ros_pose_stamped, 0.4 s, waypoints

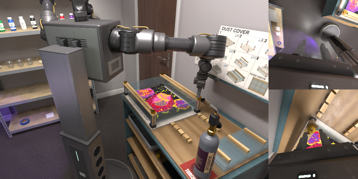R 436 -564 995, 3 4 -100, -99 -10 -3, 40. L 451 301 1304, 0 0 -100, -60 -80 0, 50. Base. Camera -638 -639 1588, 78 41 -48, 45 -89 -3
right_pose: {position: {x: 0.4358, y: -0.5644, z: 0.9953}, orientation: {x: -0.741, y: 0.671, z: 0.004, w: 0.023}}
right_gripper: {position: 0.0402}
left_pose: {position: {x: 0.4511, y: 0.3012, z: 1.3042}, orientation: {x: -0.949, y: 0.315, z: 0.000, w: 0.000}}
left_gripper: {position: 0.0500}
base: {forward: 0.0000, left: 0.0000, turn_left: 0.000}

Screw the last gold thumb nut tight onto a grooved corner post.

right_pose: {position: {x: 0.4412, y: -0.5706, z: 0.9953}, orientation: {x: -0.723, y: 0.690, z: 0.004, w: 0.023}}
left_pose: {position: {x: 0.4516, y: 0.3021, z: 1.3043}, orientation: {x: -0.949, y: 0.315, z: -0.002, w: 0.001}}
base: {forward: 0.0000, left: 0.0000, turn_left: -0.001}
